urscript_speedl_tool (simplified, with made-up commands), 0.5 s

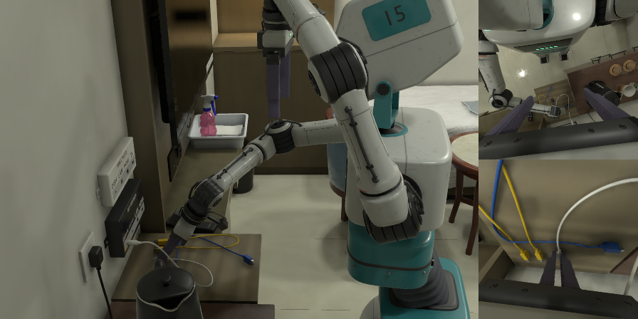R -251 892 1299, -56 82 10, -17 0 -99, 11. L 76 401 1176, 0 100 0, -23 0 -97, 128. Base. Camera 909, -2 42 91, 100 4 0

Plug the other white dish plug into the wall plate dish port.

right: speedl(in_tool([-0.096, 0.037, -0.161, -0.34, 0.01, 0.19]), a=5)
right: rq_move(254)
left: speedl(in_tool([0.000, 0.000, 0.000, 0.00, 0.00, 0.00]), a=5)
left: rq_move(0)
set_base([0.000, 0.000, 0.000])
